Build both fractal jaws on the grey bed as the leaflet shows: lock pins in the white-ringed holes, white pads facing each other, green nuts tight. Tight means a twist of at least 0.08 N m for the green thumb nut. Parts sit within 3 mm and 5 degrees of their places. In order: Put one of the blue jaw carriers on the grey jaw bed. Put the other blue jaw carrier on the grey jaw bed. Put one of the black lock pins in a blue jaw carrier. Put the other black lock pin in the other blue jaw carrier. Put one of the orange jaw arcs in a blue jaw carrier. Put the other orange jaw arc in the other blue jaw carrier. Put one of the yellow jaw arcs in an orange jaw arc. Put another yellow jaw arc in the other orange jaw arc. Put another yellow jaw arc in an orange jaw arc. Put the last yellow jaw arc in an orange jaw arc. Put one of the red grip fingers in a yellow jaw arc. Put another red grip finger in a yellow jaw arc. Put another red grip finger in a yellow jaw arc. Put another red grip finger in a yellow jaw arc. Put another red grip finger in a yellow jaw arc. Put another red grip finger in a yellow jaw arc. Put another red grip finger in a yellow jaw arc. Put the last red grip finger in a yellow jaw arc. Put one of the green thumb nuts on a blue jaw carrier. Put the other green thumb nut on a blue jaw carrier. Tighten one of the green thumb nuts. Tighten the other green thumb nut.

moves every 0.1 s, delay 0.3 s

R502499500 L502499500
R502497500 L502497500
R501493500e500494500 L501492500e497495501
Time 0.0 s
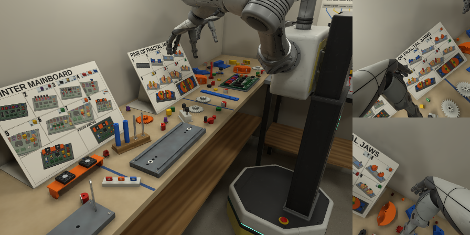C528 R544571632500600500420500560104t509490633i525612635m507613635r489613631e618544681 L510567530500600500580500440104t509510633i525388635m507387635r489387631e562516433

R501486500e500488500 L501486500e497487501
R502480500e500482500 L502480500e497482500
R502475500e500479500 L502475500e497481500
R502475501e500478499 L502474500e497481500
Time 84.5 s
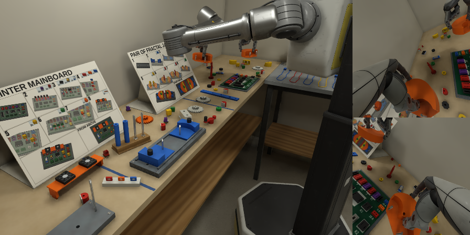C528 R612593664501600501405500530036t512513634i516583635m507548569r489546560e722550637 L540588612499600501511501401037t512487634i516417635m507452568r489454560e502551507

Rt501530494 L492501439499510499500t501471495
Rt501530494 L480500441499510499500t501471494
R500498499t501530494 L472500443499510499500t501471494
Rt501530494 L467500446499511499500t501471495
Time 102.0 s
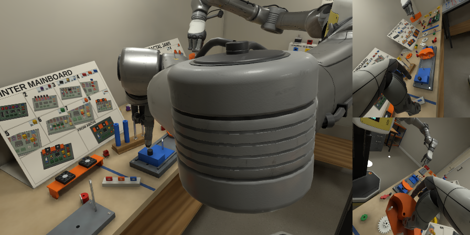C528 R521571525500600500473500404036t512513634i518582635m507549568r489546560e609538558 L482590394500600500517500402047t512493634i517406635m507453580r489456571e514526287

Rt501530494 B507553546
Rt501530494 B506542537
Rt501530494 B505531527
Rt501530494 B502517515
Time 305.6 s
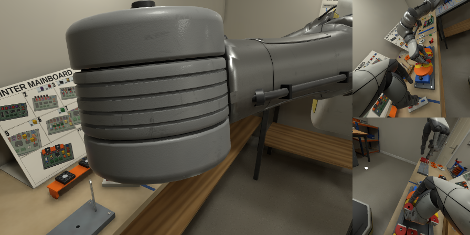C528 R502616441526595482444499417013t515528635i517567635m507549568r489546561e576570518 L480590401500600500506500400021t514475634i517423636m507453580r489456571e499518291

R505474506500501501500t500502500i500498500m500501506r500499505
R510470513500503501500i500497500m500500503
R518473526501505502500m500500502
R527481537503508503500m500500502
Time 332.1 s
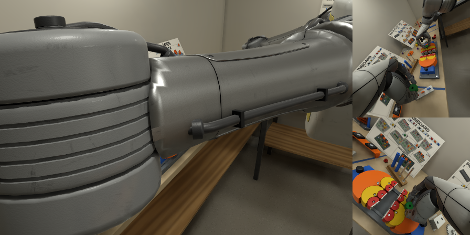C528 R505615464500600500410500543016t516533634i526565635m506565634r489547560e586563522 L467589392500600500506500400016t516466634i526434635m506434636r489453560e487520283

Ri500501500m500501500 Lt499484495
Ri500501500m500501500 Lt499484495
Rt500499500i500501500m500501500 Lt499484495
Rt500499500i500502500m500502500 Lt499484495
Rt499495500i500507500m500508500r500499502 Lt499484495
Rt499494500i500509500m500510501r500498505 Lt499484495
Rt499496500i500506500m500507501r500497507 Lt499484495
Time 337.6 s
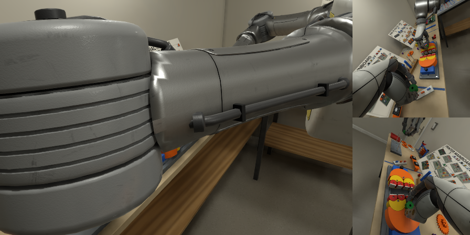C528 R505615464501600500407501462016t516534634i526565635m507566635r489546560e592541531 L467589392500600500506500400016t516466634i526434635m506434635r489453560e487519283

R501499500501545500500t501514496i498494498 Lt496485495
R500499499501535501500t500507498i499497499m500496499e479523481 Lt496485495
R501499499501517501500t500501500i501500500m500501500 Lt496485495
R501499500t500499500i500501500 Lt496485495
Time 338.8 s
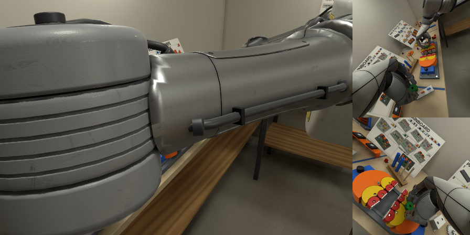C528 R505615464500600500409500542027t515528634i527571635m507572635r489546561e586564521 L467590392500600500506500400016t516466633i526434635m506434635r489453560e487519283

Rt500501500 Lt495485495
R501498500 Lt495485495m501508496
R501497500 Lt495485495
R501496500500487500500 Lt495485496m500507497
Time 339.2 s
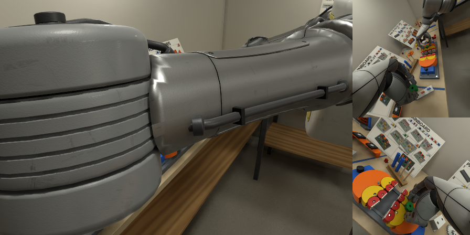C528 R505615464500600500409500542034t514526634i526575635m507576635r489543570e586564521 L467589392500600500506500400016t516466634i526434635m506434635r489453560e487519283

R502496501500465500500 Lt495484495
R502496501500451500500e523462524 Lt495484495
R502497501499446500500e516454521 Lt495484495
R502498500499446500500 Lt495484495
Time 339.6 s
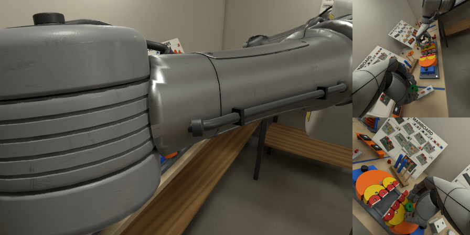C528 R504614464500600500405500530034t514526634i526575635m507576635r489543571e587562522 L467590392500600500506500400016t516467634i526435635m507434635r489453560e487519283

R502498500498447500500 Lt495484495
R501497501498453500500 Lt495484495
R499496502498461500500 Lt495484495
R499497502499467500500e470456487 Lt495484495
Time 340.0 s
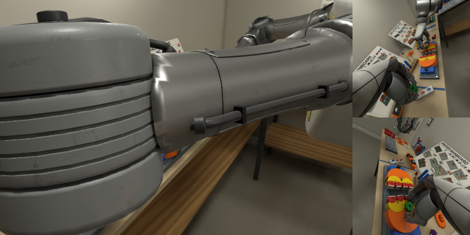C528 R505614464501600502411502455034t514526634i526575635m507576635r489543571e592545530 L467589392500600500506500400016t516467634i526435635m507434635r489453560e487519283

R499498501500467500500e482500492 Lt495484495
R501498499500460500500 Lt495484495
R503499499499453499500 Lt495484495
R502497499499449499500 Lt495484495
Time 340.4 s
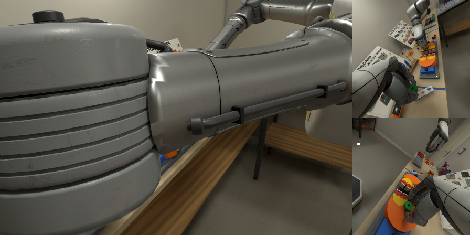C528 R505614464500600501448501415034t514526634i526575635m507576635r489543571e582522528 L467589392500600500506500400016t516467634i526435635m507434635r489453560e487519283

R502498498499447498500 Lt495484495
R501498498500446498500e458514469 Lt495484495
R501499498500445499500 Lt495484495
R501499499501445499500e457502463 Lt495484495
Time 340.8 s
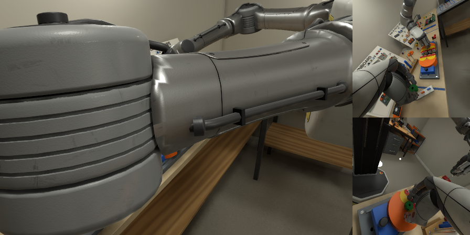C528 R505614465499600500512501401034t514526634i526575635m507576635r489543571e575532524 L467589392500600500506500400016t516467634i526435635m507434635r489453560e487520283

R501499499501445499500t500502500i500499500m500498500e460494463 Lt495484495
R501500500501445499500t501505500i500496500m500495500 Lt495484495
R501501500501450499500i500496500m500495500e474497471 Lt495484495
R501502500501469500500t501504500i500496500m500495500 Lt495484495
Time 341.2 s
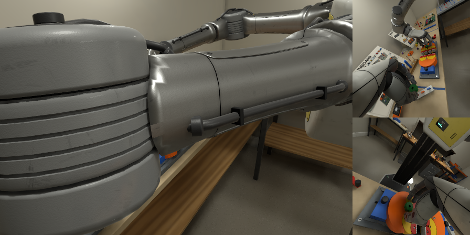C528 R505614464499600499579500438033t514526634i526575635m507576635r489543571e559536512 L467590392500600500506500400016t516467634i526435635m507434635r489453560e487519283

R501501500501488500500t501504500i500496500m500495500 Lt495484495
R502501500i500496500m500495500 Lt495484495
R502500500501505500500t500501500i500495500m500499500 Lt495484495
R501500500501525500500t500498500i500495500 Lt495484495
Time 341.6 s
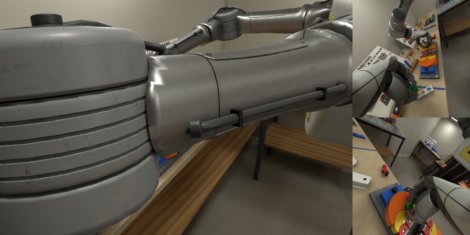C528 R505615464500600499600500490023t515531634i526571635m507569635r489543571e550534502 L467589392500600500506500400016t516467634i526435635m507434635r489453560e487519283

R501501500500545500500t500499500i500495500e516504518 Lt495484495
R502500500500555500500t500504499i499499499m500496499 Lt495484495
R502500501500557501500t501511497i499496498m500493497r500501498e531501531 Lt495484495
R501499500499556501500t502517495i498494497m499491496r500500497 Lt495484495
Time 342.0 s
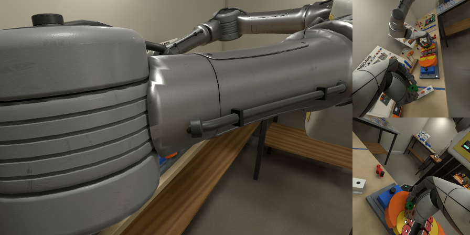C528 R505615464500600501595500468020t515531634i526566636m507569636r489543571e551535503 L467590392500600500506500400016t516467634i526435635m507434635r489453560e487519283

R501499500498550501500t501516495i498492497m499491496r500500497e535496529 Lt495484495
R501498500498531501500t501515496r500500497 Lt495484495
R501498501499512501500t501515496r500500497 Lt495484495
Rt501515496m500492497r500500497 Lt495484495
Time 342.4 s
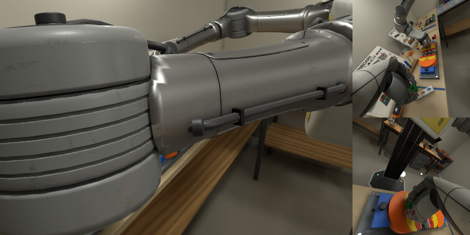C528 R505615464501600501544501410016t516534633i526565635m507567635r489544568e563535515 L467589392500600500506500400016t516467634i526435635m507434635r489453560e487519283

Rt500510497i499495499m500494498r500501497 Lt495484495
R501499500499504500500t500511497r500501497 Lt495484495
R501499500500518500500t500513496i499493498m500493497r500501497 Lt495484495
R501499500500531500500t500511497i499494498m500493498 Lt495484495
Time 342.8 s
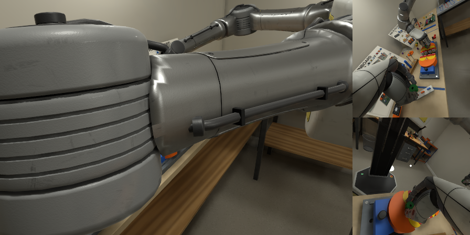C528 R505615464500600500526500404016t516534634i525565635m506567635r489544565e569533520 L467590392500600500506500400016t516467634i526435635m507434635r489453560e487519283

R501499500500537501500t500510497m500494498r500501498e523488515 Lt495484495
R501500501500538501500t500512497i499494498m500493498 Lt495484495
R501500501500537501500t500513496i499493498m500493497r499502499e514477509 Lt495484495
R501500501500536501500t500515495i498492497m500492496 Lt495484495
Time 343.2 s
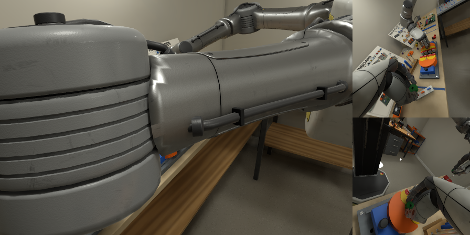C528 R505615464501600500496500400016t516534634i526565635m506567635r489545561e573532523 L467589392500600500506500400016t516467634i526435635m507434635r489453560e487519283

R501500500500534501500t500515495e517499509 Lt495484495
R502500499500532501500t500515496m500492497 Lt495484495
R503500500500533501500t500516495i499493498 Lt495484495
R501499501500536502500t500516495 Lt495484495
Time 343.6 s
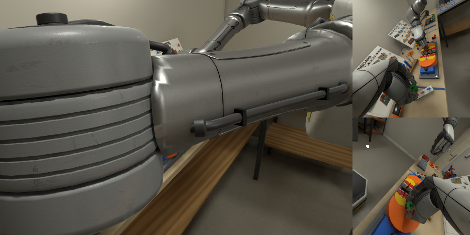C528 R505615464501600501446501416016t516534634i526565635m507567635r488547560e580522527 L467589392500600500506500400016t516467634i526435635m507434635r489453560e487519283

R501500500500538502500t500516495 Lt495484495
R500499500500538502500t500515495 Lt495484495
R500499500501539501500t499515496 Lt495484495
R500500501501540501500t499515496 Lt495484495
